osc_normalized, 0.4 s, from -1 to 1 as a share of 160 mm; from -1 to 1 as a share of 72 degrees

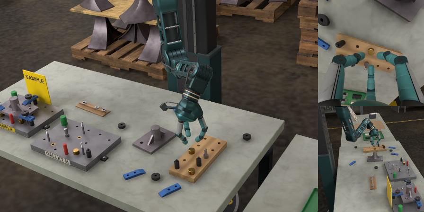R 350 265 91, 0 1 -100, -98 22 0, 34, tips 0 -26 152, 22 13 153, -22 13 153. Base. Camera 1520 1020 1080, -68 -51 -52, -56 82 -8

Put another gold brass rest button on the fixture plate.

[0.000, -0.006, -0.260, 0.000, 0.000, 0.000, 0.53, 0.000, 0.000, 0.000, 0.000, 0.000, 0.000, 0.000, 0.000, 0.000, 0.000, 0.000, 0.000]
